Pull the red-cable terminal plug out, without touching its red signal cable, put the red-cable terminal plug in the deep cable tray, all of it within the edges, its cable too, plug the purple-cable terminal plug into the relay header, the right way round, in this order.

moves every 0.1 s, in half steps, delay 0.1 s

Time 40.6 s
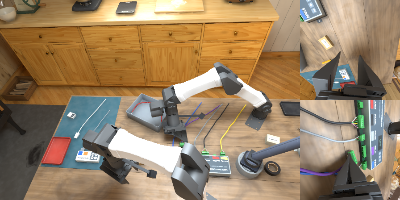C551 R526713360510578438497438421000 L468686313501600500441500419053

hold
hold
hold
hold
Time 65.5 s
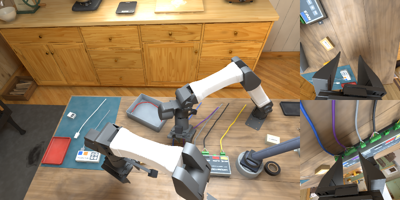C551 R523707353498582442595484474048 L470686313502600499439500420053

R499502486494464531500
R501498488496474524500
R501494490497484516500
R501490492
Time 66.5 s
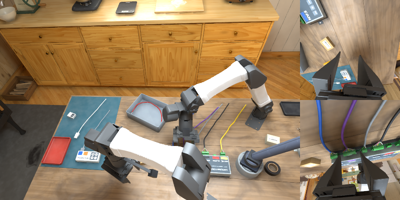C551 R523710352496581441600499492055 L470686313502600499439500421053

R497530486504500502497
R499530488
R503532490
hold
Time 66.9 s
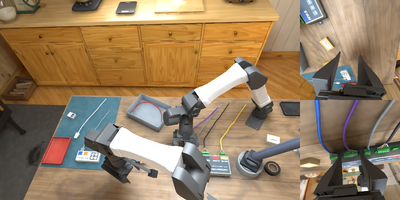C551 R522712349494581442600502492052 L470686313502600499439500420053

hold
hold
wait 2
R506518504504500496497
R509520507506500496500
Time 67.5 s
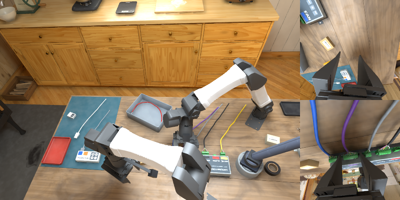C551 R522714349494581442600502492052 L470686313502600499439500421053

R508518505506500496500
hold
hold
R508514503504500496460
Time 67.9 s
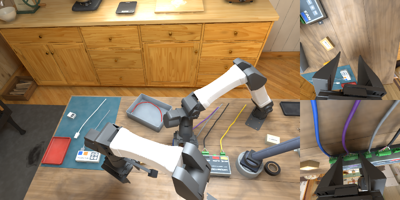C551 R522714349494582443600502492049 L470686313502600499439500420053

R508514503504500496460
R506514502504500496490
R506516502504500496490
R506514504504500496490
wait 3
R503500484490496501500
R499486464478490506500
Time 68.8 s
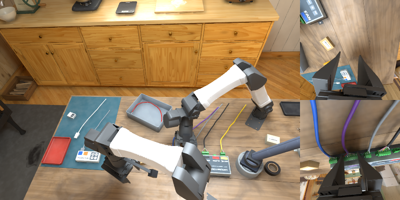C551 R522714349494582443600501492040 L470686313502600499439500420053

R500476440465486509500
R502466416455480511500
R505452385445470514500
R514434344433458517500
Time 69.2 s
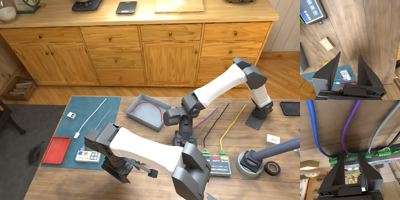C551 R522714349494577437600502492040 L470686313502600499439500420053

R544396278407434521500
R583352209375408523500
R635306155347380523500
R681268128331358525500
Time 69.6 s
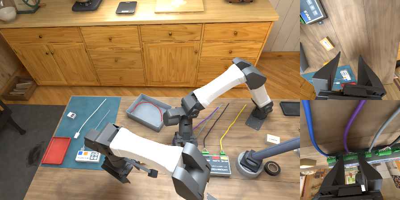C551 R522713344495573431600503496039 L470686313502600499439500421053

R691260125328352527500
R498500502500500500500 L500500500
hold
hold
